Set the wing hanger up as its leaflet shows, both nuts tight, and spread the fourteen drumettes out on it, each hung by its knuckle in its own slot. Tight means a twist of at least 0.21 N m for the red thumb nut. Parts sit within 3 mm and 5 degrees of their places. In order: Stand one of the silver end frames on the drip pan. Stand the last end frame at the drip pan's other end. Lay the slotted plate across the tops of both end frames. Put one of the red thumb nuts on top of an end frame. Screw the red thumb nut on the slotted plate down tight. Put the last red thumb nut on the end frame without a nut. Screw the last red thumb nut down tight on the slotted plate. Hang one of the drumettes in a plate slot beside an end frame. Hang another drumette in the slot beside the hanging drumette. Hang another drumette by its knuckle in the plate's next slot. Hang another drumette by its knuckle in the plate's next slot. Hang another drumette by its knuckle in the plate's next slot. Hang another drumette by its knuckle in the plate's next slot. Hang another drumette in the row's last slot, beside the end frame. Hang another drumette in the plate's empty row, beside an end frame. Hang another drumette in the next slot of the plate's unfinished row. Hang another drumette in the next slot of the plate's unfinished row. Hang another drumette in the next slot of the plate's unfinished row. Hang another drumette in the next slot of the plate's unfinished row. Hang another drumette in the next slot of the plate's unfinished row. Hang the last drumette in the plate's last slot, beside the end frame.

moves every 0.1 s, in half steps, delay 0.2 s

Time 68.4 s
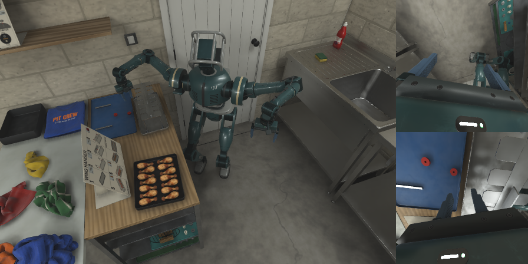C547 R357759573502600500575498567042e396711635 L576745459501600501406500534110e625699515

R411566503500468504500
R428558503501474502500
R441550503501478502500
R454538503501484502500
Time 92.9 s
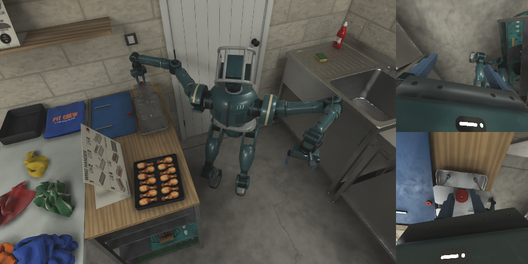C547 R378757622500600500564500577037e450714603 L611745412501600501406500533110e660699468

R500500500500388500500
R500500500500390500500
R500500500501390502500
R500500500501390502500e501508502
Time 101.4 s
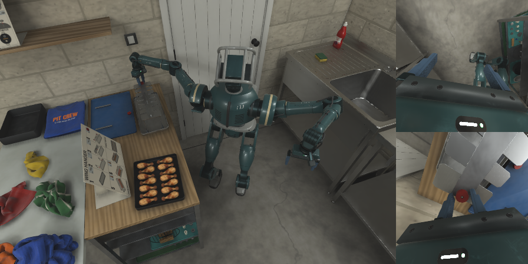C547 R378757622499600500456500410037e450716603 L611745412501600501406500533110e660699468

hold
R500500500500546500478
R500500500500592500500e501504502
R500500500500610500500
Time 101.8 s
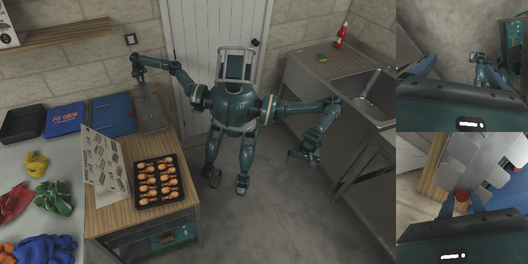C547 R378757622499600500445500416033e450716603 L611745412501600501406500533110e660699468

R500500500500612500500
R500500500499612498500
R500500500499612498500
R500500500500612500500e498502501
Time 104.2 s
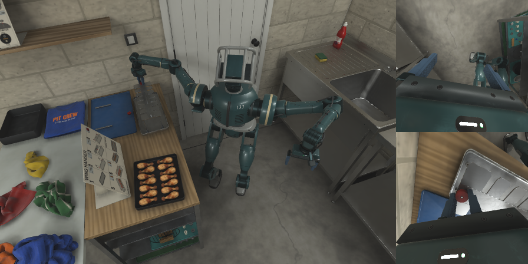C547 R378757622499600500569501428027e451712602 L611745412501600501406500533110e660699468

R500500500500604500500
R500500500500566500500
hold
hold
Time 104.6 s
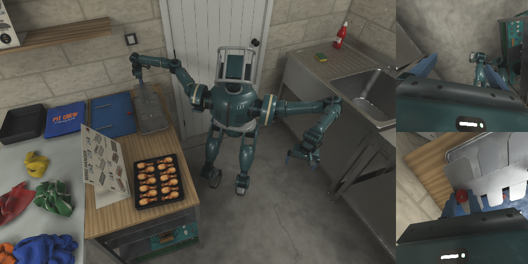C547 R378757622499600501507501400027e451711602 L611745412501600501406500533110e660699468

hold
R500500500500500500500
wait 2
R500500500500454500515
R500500500500408500510
R500500500500390500500
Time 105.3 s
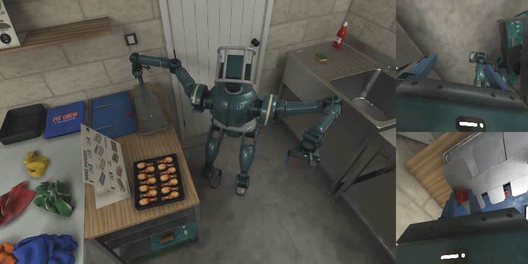C547 R378757622499600500518501402029e451711602 L611745412501600501406500533110e660699468

R500500500500390500500e498508501
R500500500500390500500
R500500500500390500500
R500498500501388502500
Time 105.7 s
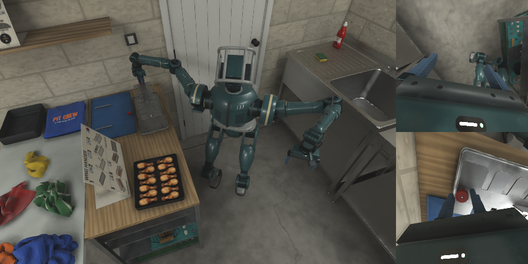C547 R378757622500600500584500446037e450712602 L611745412501600501406500533110e660699468

R500498500501388502500e502510504
R501500502501388502500
R500502500500390500500
R500500500500390500500
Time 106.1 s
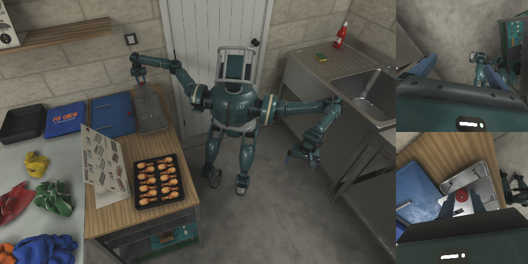C547 R378757622499600500597501525037e451714603 L611745412501600501406500533110e660699468

R500500500500390500500
R500500500501388502500
R500500500501388502500e501508502
R500500500500390500500
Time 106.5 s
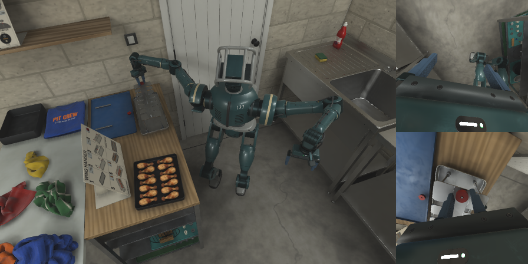C547 R378757622499600500547500588037e450714603 L611745412501600501406500533110e660699468

R500500500500390500500
R500500500501390502500
R501500502501390502500
R500500500500388500500e500508500
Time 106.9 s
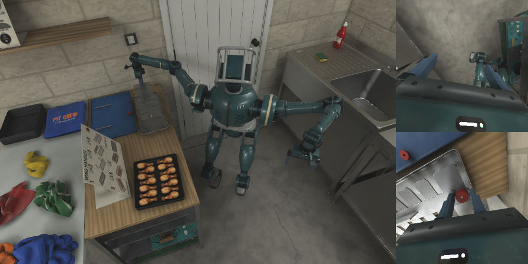C547 R378757622499600500468500595037e450715603 L611745412501600501406500533110e660699468

R500500500500388500500
R500500500500388500500
R500500500500390500500
R500500500501390502500
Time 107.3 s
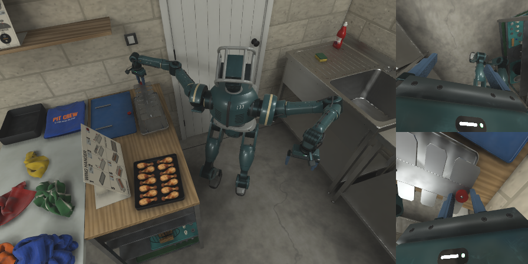C547 R378757622499600500408499540037e450715603 L611745412501600501406500533110e660699468

R500500500501388502500
R500500500500388500500e497506499
R500500500500390500500
R500500500500390500500
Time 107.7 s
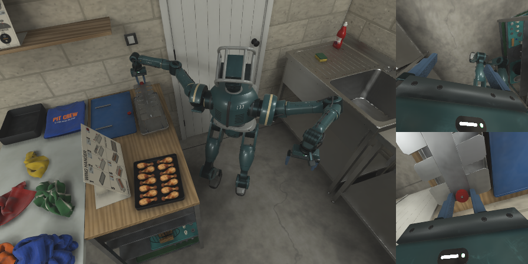C547 R378757622499600500408499460037e450716603 L611745412501600501406500533110e660699468

R500500500500396500500
R500500500500434500500
hold
hold
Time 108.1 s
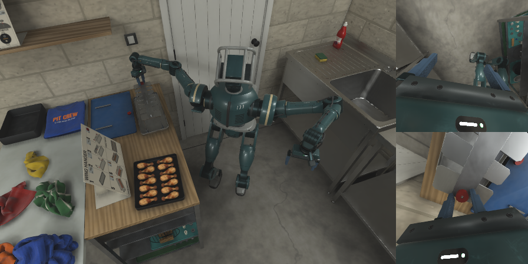C547 R378757622500600500454500411037e450716603 L611745412501600501406500533110e660699468

R500500500500500500500
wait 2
R500500500500546500478e503506501
R500500500500592500500
R500500500500610500500
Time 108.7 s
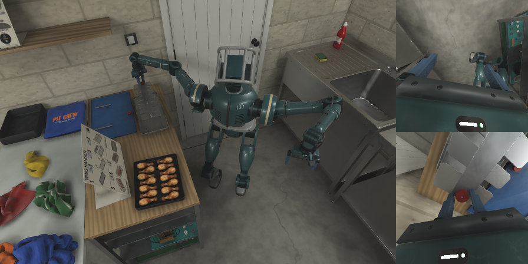C547 R378757622499600500437500423029e450716603 L611745412501600501406500533110e660699468

R500500500500610500500
R500500500499610498500e497500499
R500500500499612498500
R500500500500612500500
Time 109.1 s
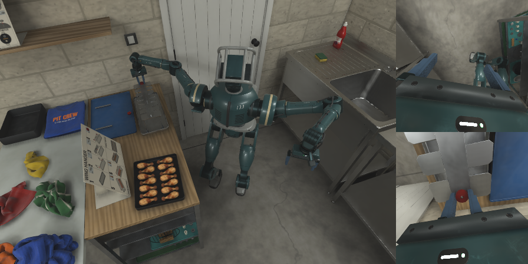C547 R378757622499600500401499483027e450716603 L611745412501600501406500533110e660699468

R502500499499612498500
R500500500499610498500e499504498
R500500500499610498500
R502500499499612498500
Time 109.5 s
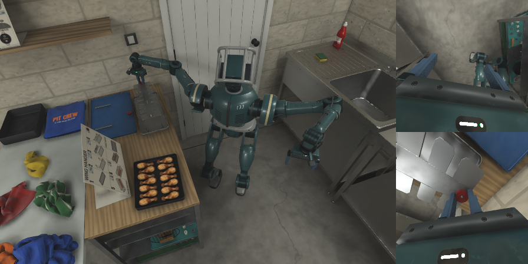C547 R378757622499600501421499561027e450716603 L611745412501600501406500533110e660699468

R502500499499612498500
R502500499497610499500
R500500500498610501500
R502500499498612501500e499502503
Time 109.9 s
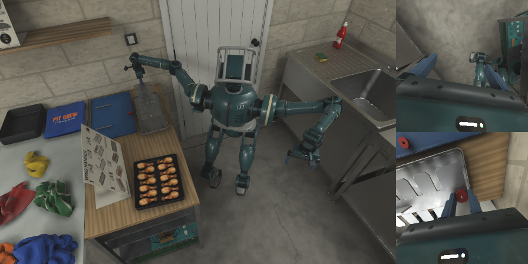C547 R378757622499600501491499600027e450715603 L611745412501600501406500533110e660699468

R502500499498612501500
R500500500498610501500
R500500500498610501500
R500498500498612501500
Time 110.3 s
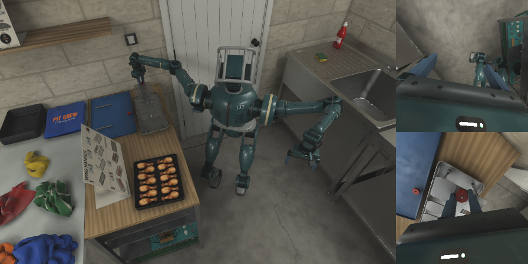C547 R378757622500600501566499575027e450714603 L611745412501600501406500533110e660699468

R500498500498612501500e500500500
R500498500498612501500
R500498500498606501500
R500498500499582503500
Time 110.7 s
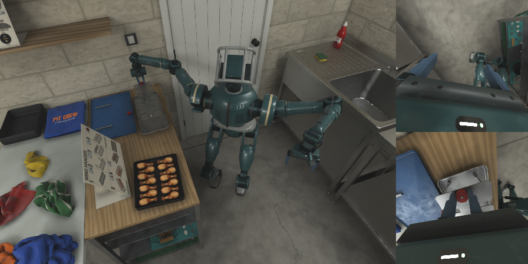C547 R378757622500600501600500503027e450713602 L611745412501600501406500533110e660699468

R500500500500484500500
hold
hold
hold
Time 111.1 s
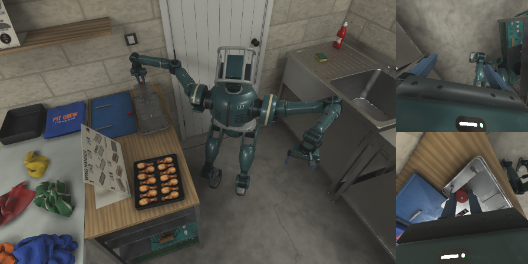C547 R378757622500600500600500490026e450713602 L611745412501600501406500533110e660699468

hold
R500500500500532500500
R500500500500560500500
R500500500500548500500
R500500500500522500500
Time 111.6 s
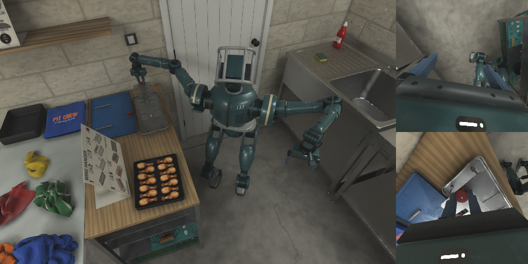C547 R378757622500600500596500471026e450712602 L611745412501600501406500533110e660699468

hold
hold
hold
hold
hold
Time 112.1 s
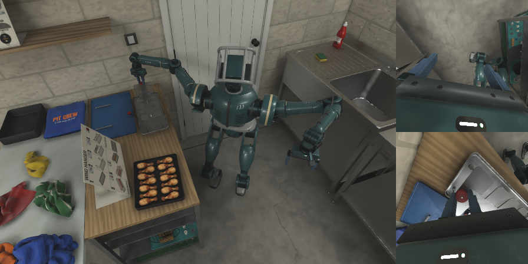C547 R378757622500600500593500463026e450712602 L611745412501600501406500533110e660699468

R500500500500502500518
hold
hold
hold
R500490500
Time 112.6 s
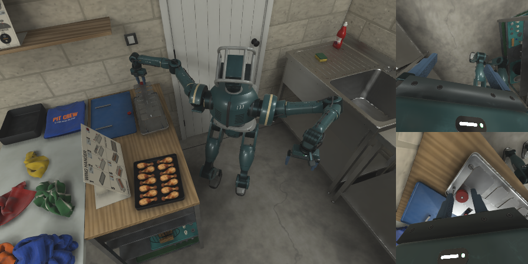C547 R378757622500600500593500463044e450712602 L611745412501600501406500533110e660699468

R500474500
R499456498500498500500e494486492
R499440498500496500500
R491442482500482500503
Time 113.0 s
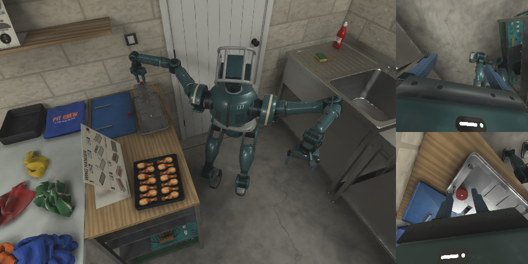C547 R378752622500600500593500463044e450710601 L611745412501600501406500533110e660699468

R475460452500458500500
R462486425500436500500
R455506413500424500495
R455522413500418500500
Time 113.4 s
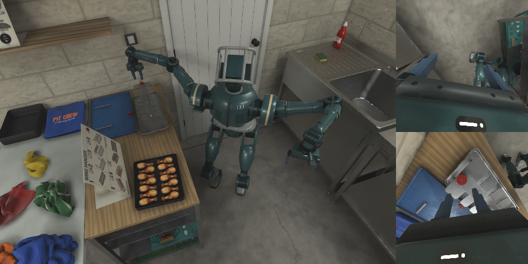C547 R374743613500600500600500490047e445706597 L611745412501600501406500533110e660699468

R458532418500418500500
R460540426500418500500e471526483
R463550432499416503500e469532487
R467560436498418501500e473532487
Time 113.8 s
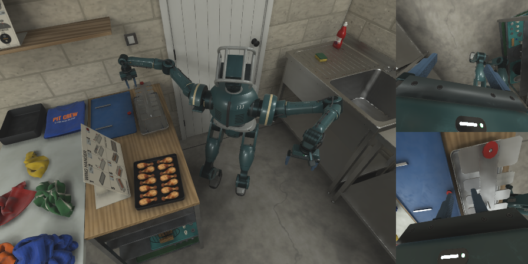C547 R365750595501600501587499549042e438709593 L611745412501600501406500533110e660699468

R470568441500418500500e475534486
R474572448500422500500
R479572459498428501500
R484568470498438501500
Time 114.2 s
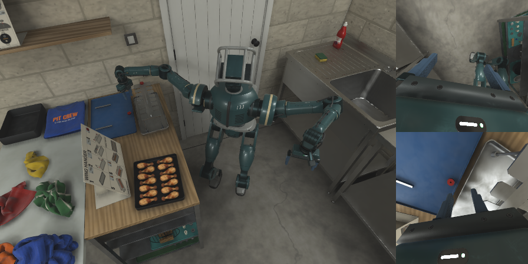C547 R358764582500600501543499590042e432716590 L611745412501600501406500533110e660699468

R487560475500448500500
R490550480500460500500
R494538488500470500500
R496524493501482502500
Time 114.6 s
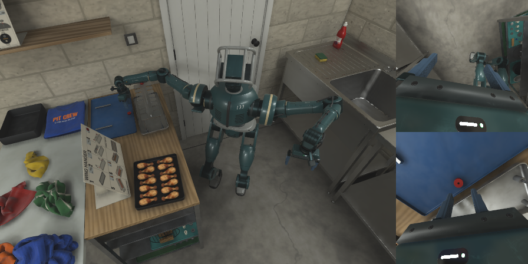C547 R355777577501600500505500600042e429720588 L611745412501600501406500533110e660699468

R499510498501492502500
hold
hold
hold
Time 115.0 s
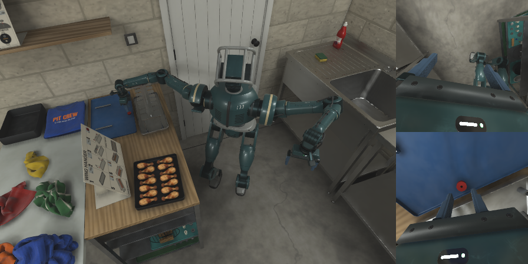C547 R355780576500600501496499600042e429721588 L611745412501600501406500533110e660699468

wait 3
R497518499
R496538497
R495548496
R499546498
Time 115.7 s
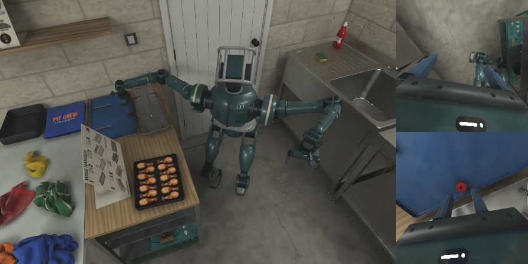C547 R354784576500600501496499600042e428722587 L611745412501600501406500533110e660699468

R499536498
R500524500e495514498
R500512500
hold
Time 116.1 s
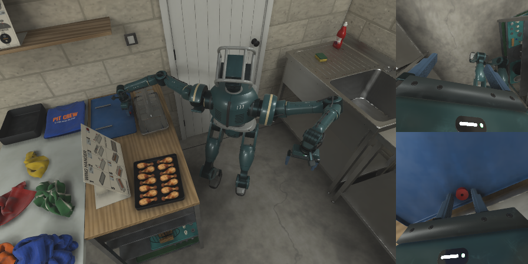C547 R354792575500600501496499600042e427724586 L611745412501600501406500533110e660699468

hold
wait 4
R500500500500500500473
hold
hold
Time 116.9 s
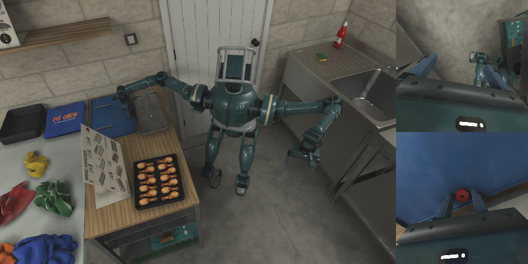C547 R354793575500600501496499600041e428725586 L611745412501600501406500533110e660699468

hold
hold
hold
R500490500
R500472500
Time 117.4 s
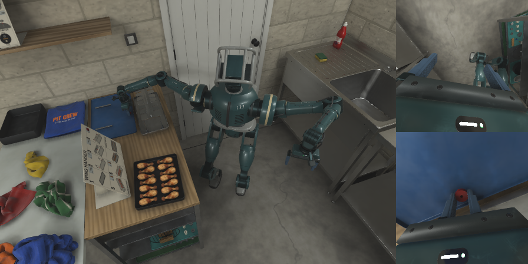C547 R354793575500600501496499600026e428725586 L611745412501600501406500533110e660699468

R500450500
R504432498
R516418492499502498500
R534408483499506498500e524474521
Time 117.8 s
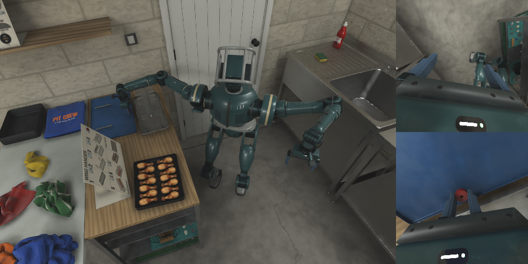C547 R354785575500600501496499600026e429722587 L611745412501600501406500533110e660699468

R552404474500512500500e536474531
R565402464500518500500e541468531
R576406454499524498500e541470528
R581414447499532498500e540462522
